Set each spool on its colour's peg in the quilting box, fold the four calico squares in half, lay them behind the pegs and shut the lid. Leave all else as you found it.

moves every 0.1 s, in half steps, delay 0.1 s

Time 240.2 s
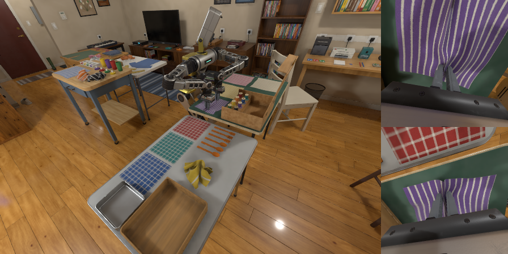C539 R523678529501600501421500561011e457605503 L548678563500600500421500561010e605613605

R496506498500500502495 L500510498500502500495
L500508498500502500495
R496506500
R496508500
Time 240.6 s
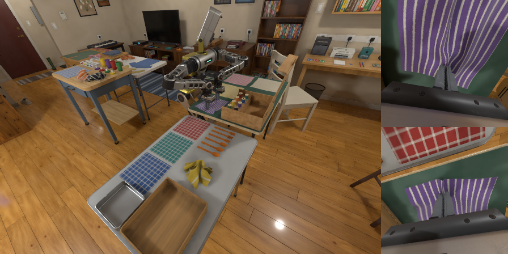C539 R523678528501600501421500561002e457605503 L548678563500600500421500562004e605613605

hold
hold
hold
R496506498
hold
hold
R496508500
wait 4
R496506498
hold
hold
R496508500
hold
hold
L500510500
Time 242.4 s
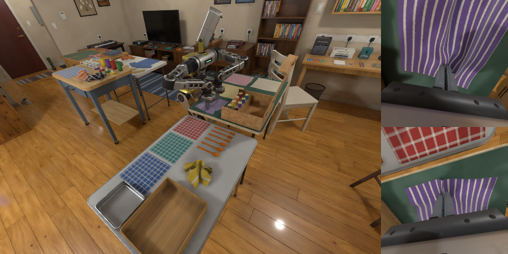C539 R523678528501600500421500561002e458605503 L548678563500600500421500562004e605613605

hold
L500508498
R496506498
hold
hold
R496508500
hold
hold
hold
R496506498 L500510500
hold
L500508498
R496508500
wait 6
R496506498
L500510500
R496508500
L500508500
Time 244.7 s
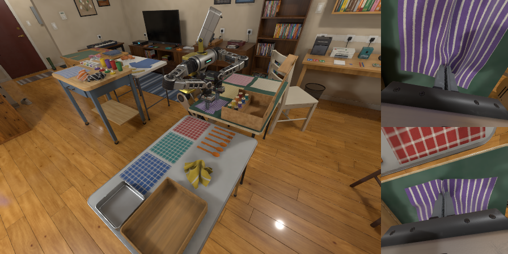C539 R523678528501600501421500561002e458605503 L548678563500600500421500562004e605613605

hold
hold
hold
hold
R496506498
hold
R496508500
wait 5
R496504498 L500506498
R496492498 L500494498
R496476498 L500478498
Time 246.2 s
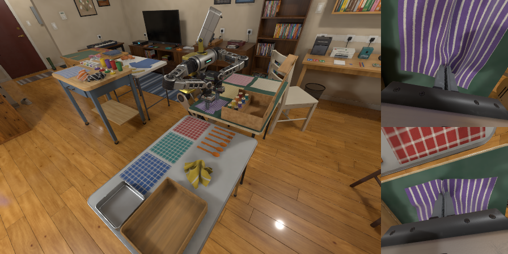C539 R523678528501600501421500561002e457605503 L548678563500600500421500562004e605613605

R498462500 L502464500
R500460500 L502460502
R502460500 L500460500
R500460500 L500460498
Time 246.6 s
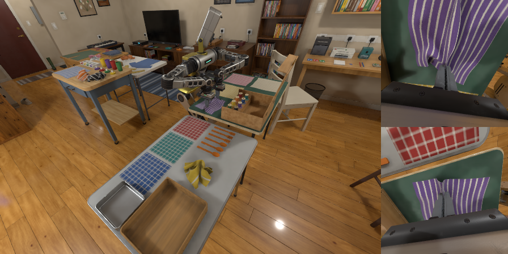C539 R522672528500600501421500561002e455604504 L548672563500600500421500562002e606610605

R500460500 L500460500
R500460500 L500460500
R500462500 L500460500
R500462500 L500460500
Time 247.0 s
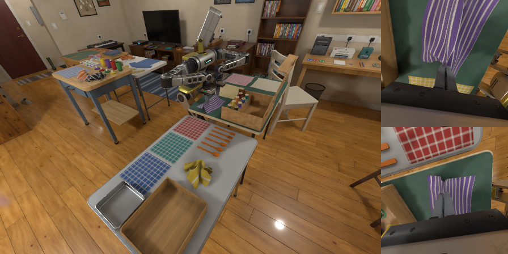C539 R523663528500600501421500561002e454602504 L548663563500600500421500562002e606606605

R502460500 L502460498
R502460500 L502462498
R502460498 L500460500
R500462498 L500460500
